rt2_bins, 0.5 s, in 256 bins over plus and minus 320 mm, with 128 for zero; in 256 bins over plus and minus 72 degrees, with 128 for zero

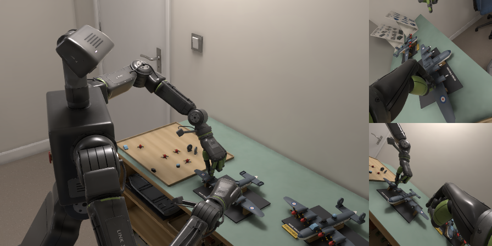R 440 -135 159, 45 47 -76, 55 53 65, 0, tips 21 44 80, 18 48 124, 6 44 74, -10 40 66, -22 38 59. L 492 123 77, 1 -2 -100, -35 94 -2, 0, tips 14 -38 125, 18 -49 125, 7 -43 72, -10 -40 64, -22 -39 58. Base. Camera -28 -1123 969, 28 85 -45, 95 -31 1

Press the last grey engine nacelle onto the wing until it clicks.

0 128 128 128 128 128 128 255 128 128 128 128 128 128 128 128 128 128 128 128 128 128 128 127 128 122 128 128 128 254 128 127 127 128 130 127 128 128 127 128 128 127 128 128 127 128 128 128
